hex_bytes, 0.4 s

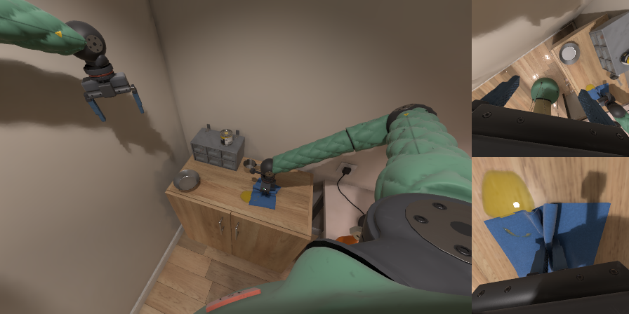R 161 830 539, 0 100 0, 30 0 96, 9. L -390 319 524, 0 100 0, 90 0 44, 110. Camera 844, 0 71 70, 100 0 0

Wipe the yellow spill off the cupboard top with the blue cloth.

A017C77FF8008007FFF497FB7FE7FE8008007FF000
